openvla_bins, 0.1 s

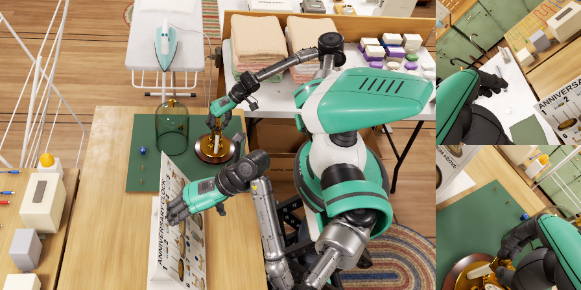R 3 -67 1625, -8 67 74, -95 17 -26, 11, tips 15 32 124, 24 55 124, 7 63 125, -9 40 62, -21 40 56. L -48 158 1001, -8 67 74, 100 2 8, 96, tips 15 12 123, 21 -106 124, 4 -106 125, -13 -107 122, -28 -104 102. Base. Camera 1336, 7 -68 -73

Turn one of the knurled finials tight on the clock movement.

128 128 128 128 128 128 57 128 124 128 129 134 128 128 132 128 128 128 129 128 128 128 128 128 128 128 128 128 255 128 128 128 128 128 128 128 128 128 128 128 128 128 128 128 128 128 128
